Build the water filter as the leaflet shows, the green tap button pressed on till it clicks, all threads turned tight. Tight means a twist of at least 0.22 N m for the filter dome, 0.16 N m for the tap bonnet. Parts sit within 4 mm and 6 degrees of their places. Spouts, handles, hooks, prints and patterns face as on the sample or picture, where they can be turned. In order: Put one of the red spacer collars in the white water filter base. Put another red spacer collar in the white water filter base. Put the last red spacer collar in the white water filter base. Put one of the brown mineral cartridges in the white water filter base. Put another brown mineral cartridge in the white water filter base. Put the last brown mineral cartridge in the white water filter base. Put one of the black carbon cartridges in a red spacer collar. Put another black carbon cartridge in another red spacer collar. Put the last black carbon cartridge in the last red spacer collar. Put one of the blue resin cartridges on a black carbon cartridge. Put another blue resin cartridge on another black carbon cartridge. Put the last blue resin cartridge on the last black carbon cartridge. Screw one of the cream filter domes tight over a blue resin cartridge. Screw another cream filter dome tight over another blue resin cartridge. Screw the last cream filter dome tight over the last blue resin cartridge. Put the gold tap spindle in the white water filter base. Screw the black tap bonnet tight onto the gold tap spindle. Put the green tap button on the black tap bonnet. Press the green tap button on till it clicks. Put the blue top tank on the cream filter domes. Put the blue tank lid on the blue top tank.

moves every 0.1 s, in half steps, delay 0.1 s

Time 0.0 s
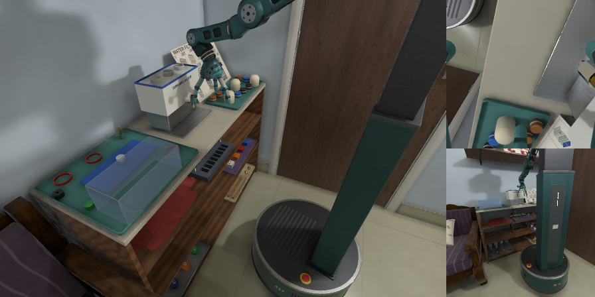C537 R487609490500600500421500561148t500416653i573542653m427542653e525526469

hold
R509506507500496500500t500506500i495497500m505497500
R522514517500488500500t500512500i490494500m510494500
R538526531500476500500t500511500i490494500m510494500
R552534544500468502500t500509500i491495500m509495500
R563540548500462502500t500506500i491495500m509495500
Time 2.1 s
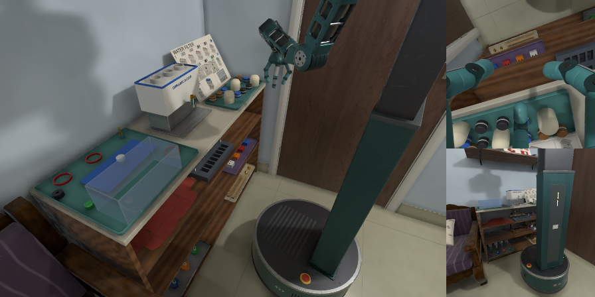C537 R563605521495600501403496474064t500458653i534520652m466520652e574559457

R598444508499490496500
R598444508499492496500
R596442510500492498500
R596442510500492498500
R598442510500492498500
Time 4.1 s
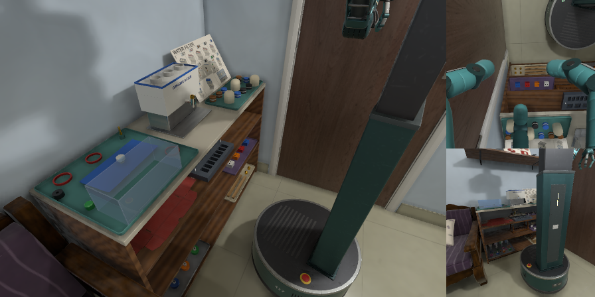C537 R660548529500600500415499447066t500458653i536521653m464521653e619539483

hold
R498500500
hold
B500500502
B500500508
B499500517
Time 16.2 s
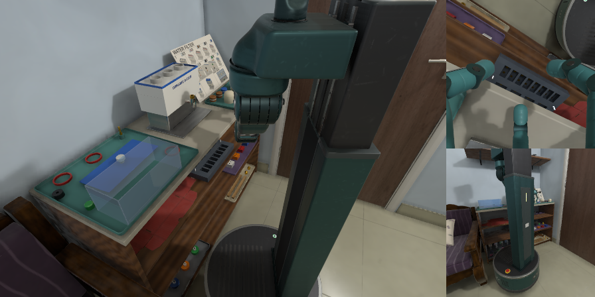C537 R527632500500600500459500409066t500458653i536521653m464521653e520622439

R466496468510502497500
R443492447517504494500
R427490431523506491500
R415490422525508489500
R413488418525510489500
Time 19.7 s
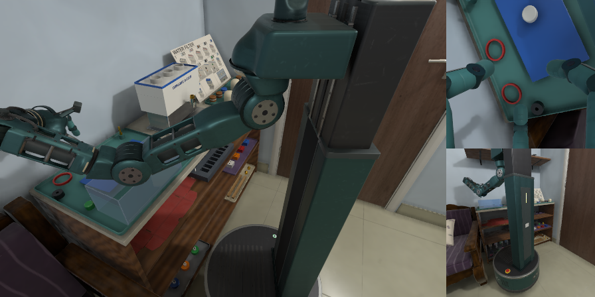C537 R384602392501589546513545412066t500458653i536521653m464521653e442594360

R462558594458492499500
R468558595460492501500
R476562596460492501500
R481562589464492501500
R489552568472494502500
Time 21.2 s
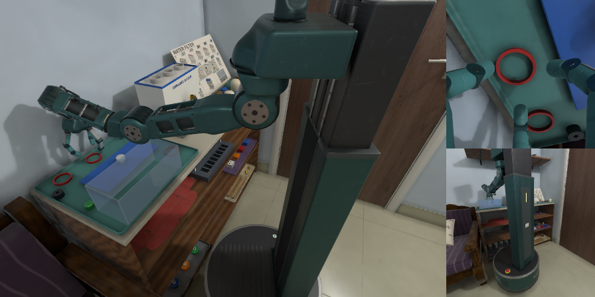C537 R372631424501600500522500402066t500458653i536521653m464521653e439587394

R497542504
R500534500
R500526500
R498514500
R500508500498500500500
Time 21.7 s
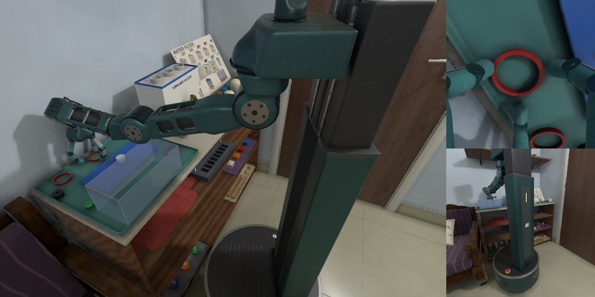C537 R371639425500600501522501402067t500458652i536521653m464521653e439587394

hold
hold
R500486498
R500468498
R500448500
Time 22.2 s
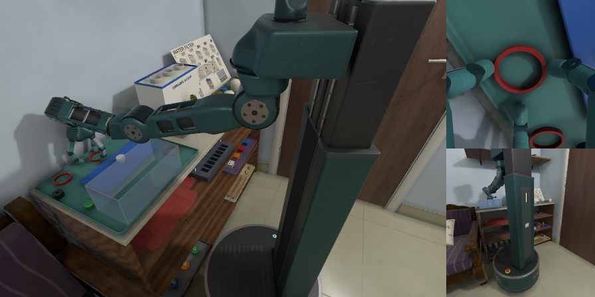C537 R371638425500600500522500402067t500458652i536521653m464521653e439586395

R502440500
R502444500
R500458500
R500476500
hold
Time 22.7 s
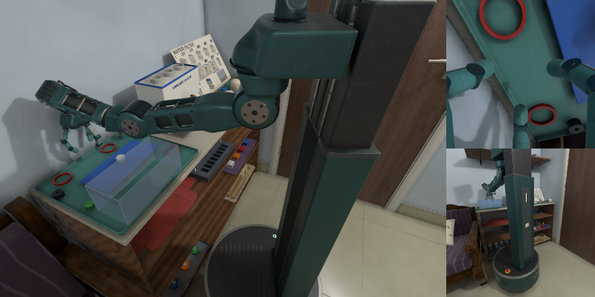C537 R371625425500600500522500402067t500458652i536521653m464521653e438582395

hold
hold
R512500515500502500500
R524500531
R535500554
R539500566502500500500
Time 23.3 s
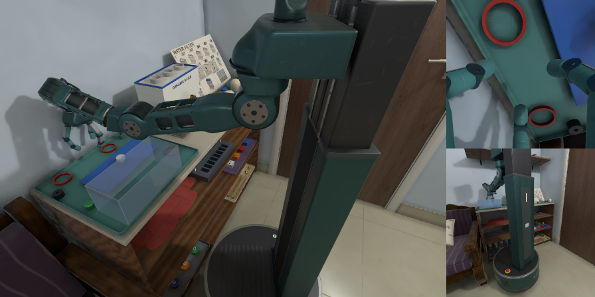C537 R373625428500600500521500402067t500458653i536521653m464521653e439585396

R532500562
R518500544500498498500
R505498522
hold
R500500500
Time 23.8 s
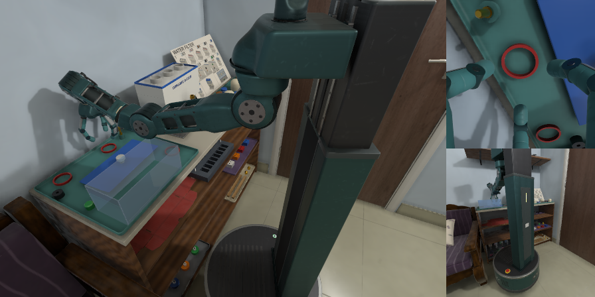C537 R379625441500600500522500402067t500458652i536521653m464521653e442589404

hold
R500502500
R500520500
R500538498
R500554498
R500560500500500502500
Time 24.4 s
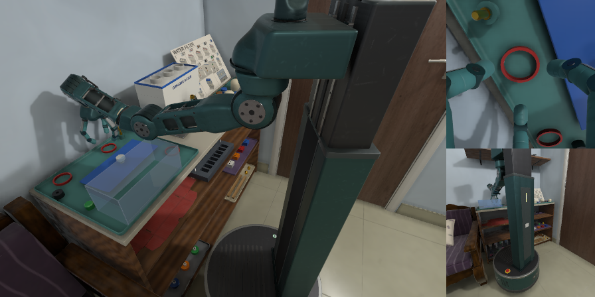C537 R380628441500600500522500402067t500458652i536521653m464521653e443591403

R500552500
R500538500
R500520500
hold
hold
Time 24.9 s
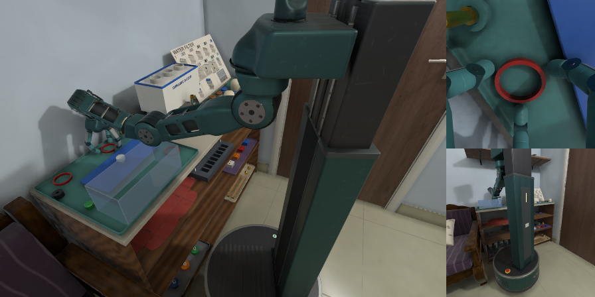C537 R379640441500600500522500402067t500458652i536521653m464521653e445596403

Rt500505500i496497500m505497500
hold
Rt500505500
Rt500505500i495497500m505497500
Rt500505500m505497500
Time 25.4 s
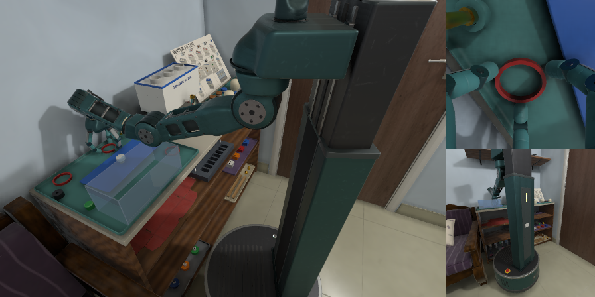C537 R380640441500600500522500402059t500463653i535520653m468519653e445596403

Rt500505500
Rt500501499i498499499m502499499
Rt500504499i494497499m506496498
Rt500506498i492495498m509495497
hold
R498494500
R498476500m507496498
R498462500
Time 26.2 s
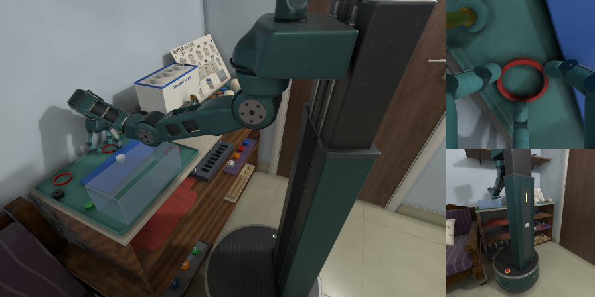C537 R380639441500600500522500402054t500466652i533519653m470517652e445596403

R500462500
R502474500
R500488500
R500498500
R500500500
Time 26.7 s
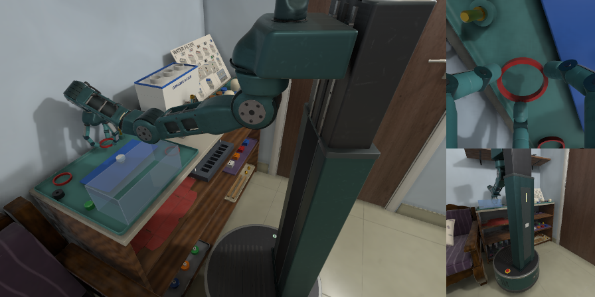C537 R380632441500600500522500402054t500466652i533519653m470517652e444593403

hold
R500496500
R500486500e500486500
R500472500e500472500
R500460500e500460500
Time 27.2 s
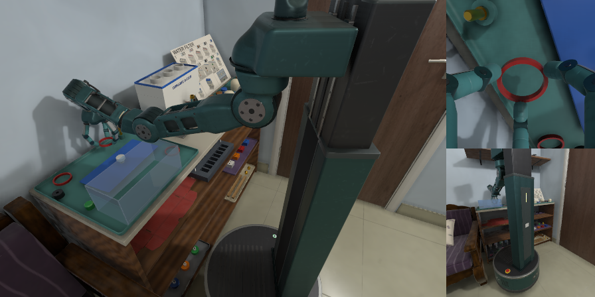C537 R379630441500600500522500402054t500466652i533519653m470517652e444592403

R500450500e498454500
R500446500e498452500
R500452500e498454500
R500456500e500456500
R500458500e500458500
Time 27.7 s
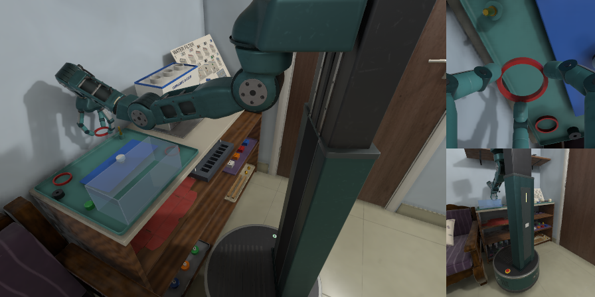C537 R379617441500600500522500402054t500466652i533519653m470517652e443580403

R502460500e500460500
R502458500e500458500
R500456500e500456500
R500458500e500456500
R500458500e500456500
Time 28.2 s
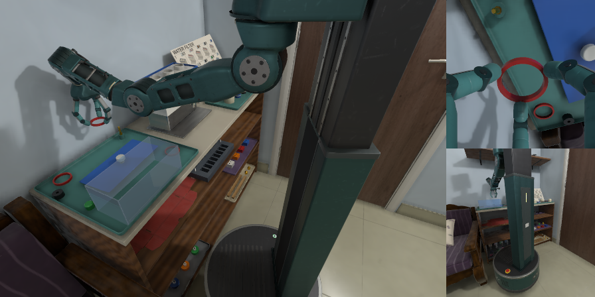C537 R379606441500600500522500402054t500466652i533519653m470517652e443569403

R500460500e500458500
R500470500e502462498
R500486500
R500496500
hold
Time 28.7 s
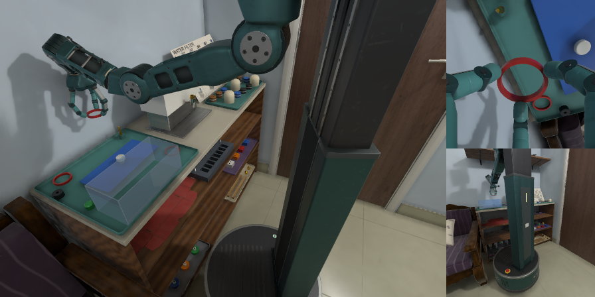C537 R380599441500600500522500402054t500466652i533519653m470517652e444559403

hold
hold
R511490509500502500500
R527482521500504500500
R545472539500506500500
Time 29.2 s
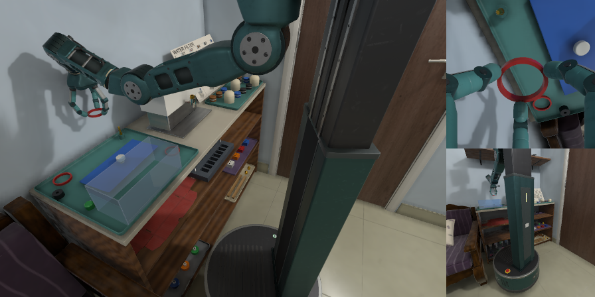C537 R381598442500600500521500402054t500466652i533519653m470517652e444560403

R559462551502506500500
R568456558502508498500
R572454559500508498500
R574454561500508498500
R574454561500508500500
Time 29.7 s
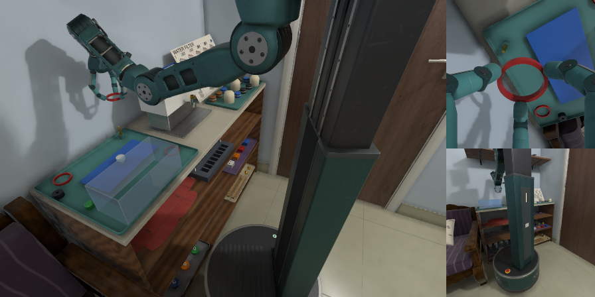C537 R397587456500600501515501401054t500466652i533519653m470517652e449565411

R573456563500510500500
R573460563500510498500
R575466565500510498500
R575474567500508498500
R573484567500508500500
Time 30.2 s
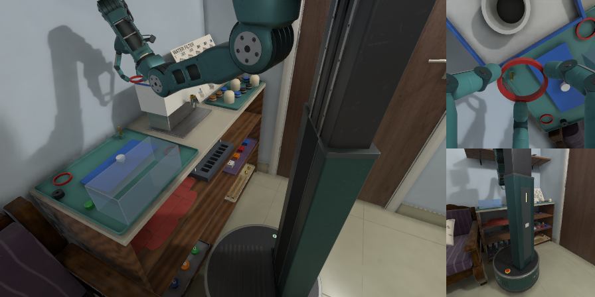C537 R417577472500600501506501400054t500466652i533519653m470517652e456564423

R566494562500508500500
R548508542500506500500
R527516523
R509514509
R502506502
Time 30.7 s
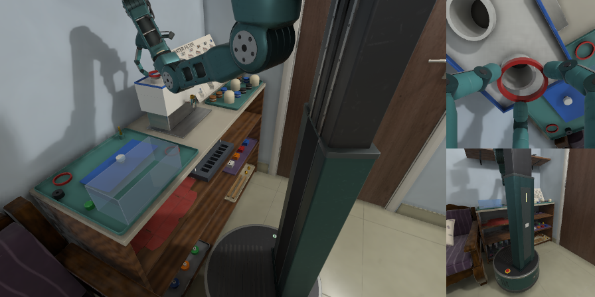C537 R430578484500600501501501400054t500466652i533519653m470517652e464565432

hold
hold
R494504503
R489510505
R491510505
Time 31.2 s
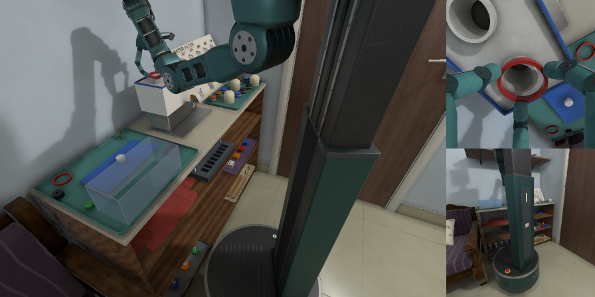C537 R429579484500600501501501400054t500466652i533519653m470517652e464566432

R496506502
hold
hold
hold
R500502500
hold
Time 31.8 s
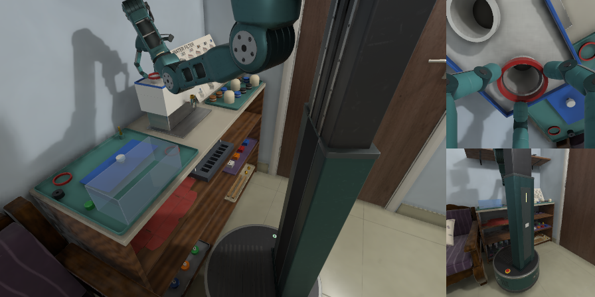C537 R428580485500600501501501400054t500466652i533519653m470517652e464566432

hold
hold
R502502498
R500504498
R500506500
R500506500
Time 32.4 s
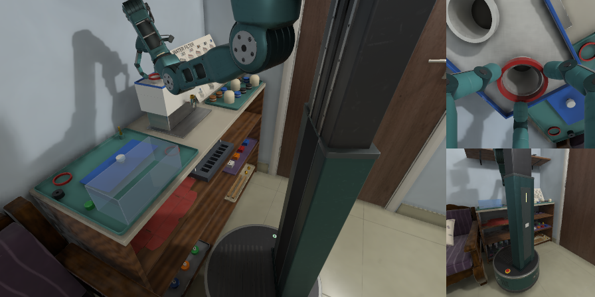C537 R428581485500600501501501400054t500466652i533519653m470517652e464566432

hold
hold
hold
R500504500
R500508500
R500512500
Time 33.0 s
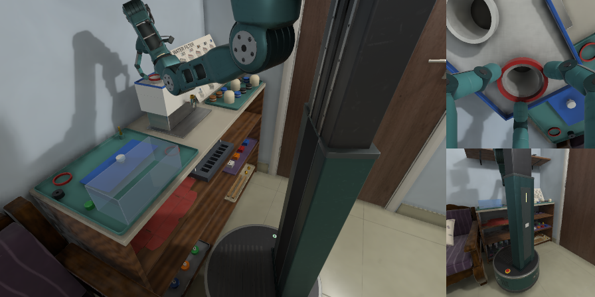C537 R428582485500600501501501400054t500466652i533519653m470517652e465567431

R500512500
R500510500
R500506500
R500504498
R502504498
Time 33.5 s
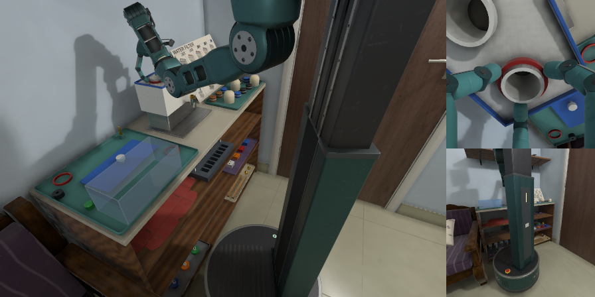C537 R428585485500600501501501400054t500466652i533519653m470517652e465569431

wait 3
Rt500503499i496497499m503498499
Rt500499500i499500500m501500500
Ri501501500m499500500
Rt500498500i502501500m499501500
Rt500498500i502501500m498501500
Rt500497500i502501500m498501500
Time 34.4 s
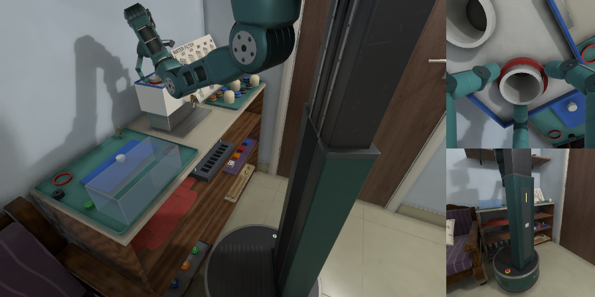C537 R429585485500600501501501400058t500465652i534520653m468518653e465569431

Rt500494500i503502500m496502500
Ri501501500
hold
hold
R500490500
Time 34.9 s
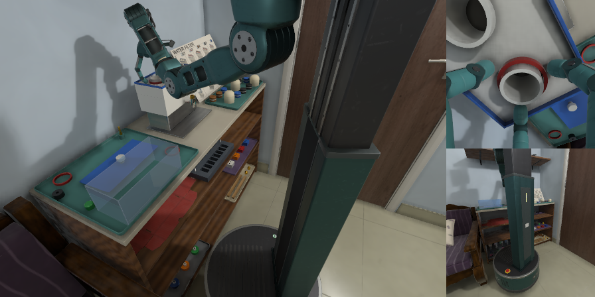C537 R429585485500600501501501400067t500458652i536521653m464521653e465569431

R500470500
R491454491500498500500
R476446471504492499500
R459464445508484499500
R444498425512478498500
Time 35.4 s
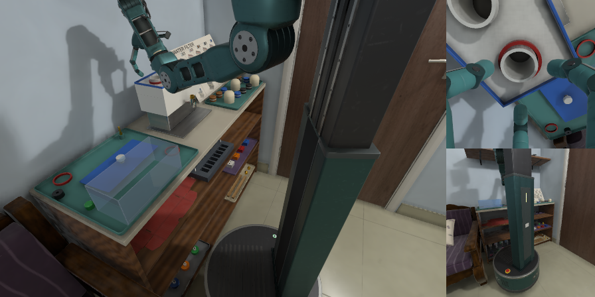C537 R425576481500600503505503400067t500458652i536521653m464521653e462565431

R436530413512476498500
R434542412512474498500
R434546414512474498500
R437548415512474500500
R437550417512474502500
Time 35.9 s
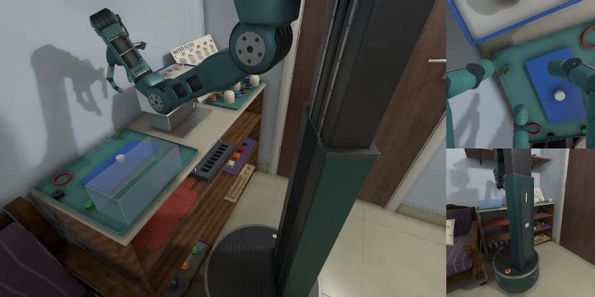C537 R409584459500599514527513405067t500458652i536521653m464521653e456574414

R435552420512474502500
R435554420510476503500
R437556419510476503500
R439558419510476503500
R441558421510476503500
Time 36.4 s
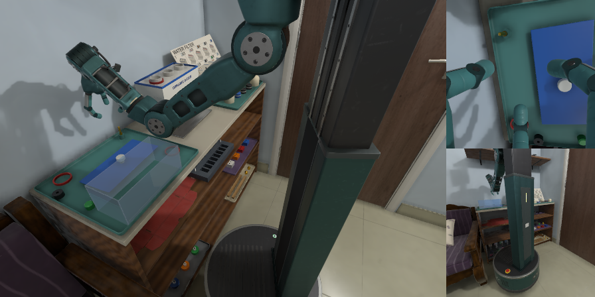C537 R392598438494597524548524415067t500458652i536521653m464521653e456583397

R441556419511476505500
R441556419511474507500
R437556421511474507500
R432556426509476505500
R429554433509476505500
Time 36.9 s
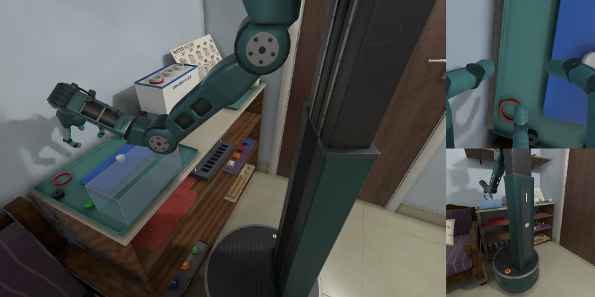C537 R376613418484594531564534431067t500458652i536521653m464521653e458588384

R428552439507476505500
R439548451505482505500
R460540469502488504500
R480528486
R492512497500498502500
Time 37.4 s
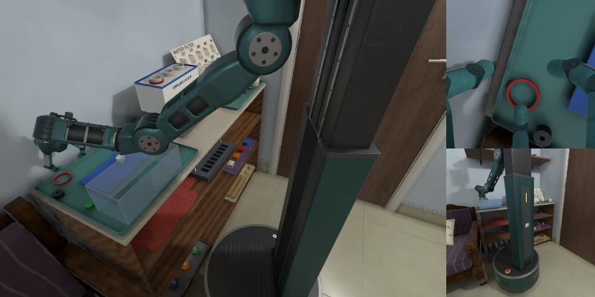C537 R361626405477592532573538444067t500458652i536521653m464521653e453583377

hold
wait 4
R500500502
hold
hold
hold
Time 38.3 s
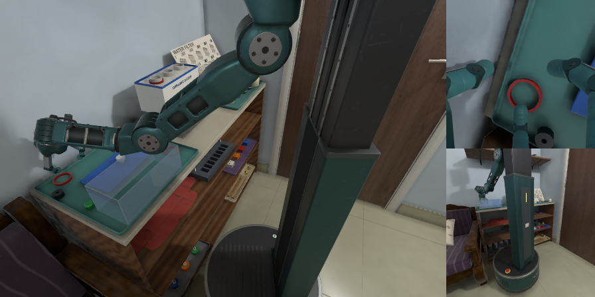C537 R360626405476591532573539444067t500458652i536521653m464521653e453583377

R499518504
R497538506500498500500
R499544506
R500538502
R500526500
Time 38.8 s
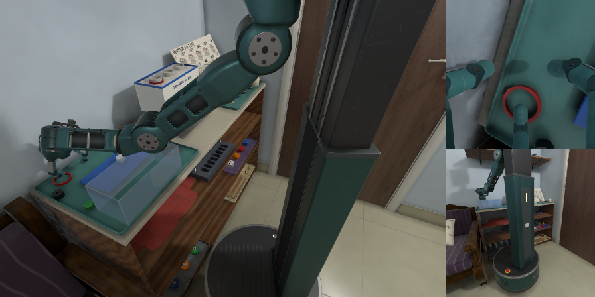C537 R360633406476592532574539445067t500458652i536521653m464521653e452582378

R500516500
R506506501
R517502504
R529500506
R537500509
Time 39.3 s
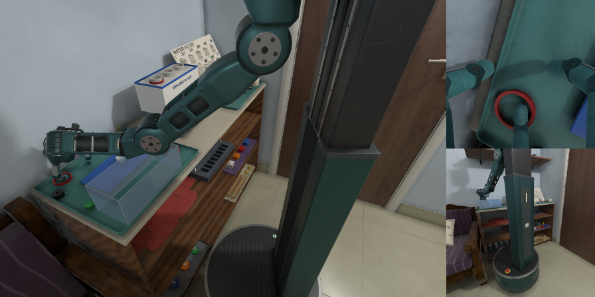C537 R362636407476592532574539445067t500458652i536521653m464521653e454584378

R540500511
R540500511
R531500508
R521502505
R510500503
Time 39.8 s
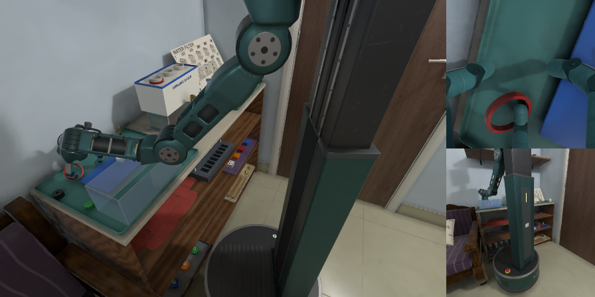C537 R371636409475591532574539445067t500458652i536521653m464521653e464594379

hold
hold
hold
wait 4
R496482499
R494466497500498498500
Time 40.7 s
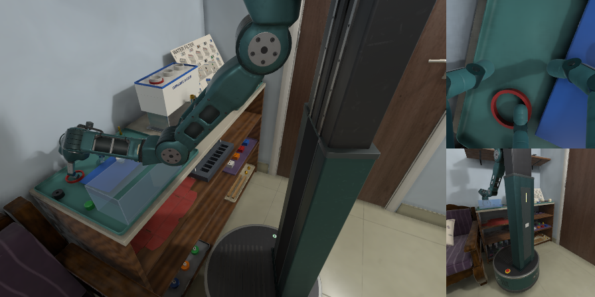C537 R372636409476591532574539445067t500458652i536521653m464521653e465595379

R489466489491492493500
R488478481482484486500
R485486478477478481500
R485492476477476477500
R483496476477478477500
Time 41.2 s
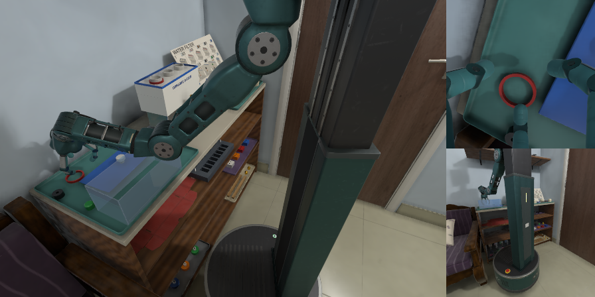C537 R369630405481596521582527449067t500458652i536521653m464521653e460590381

R483498474477478477500
R485504478481480480500
R486508486486484484500
R493508493493492491500
hold
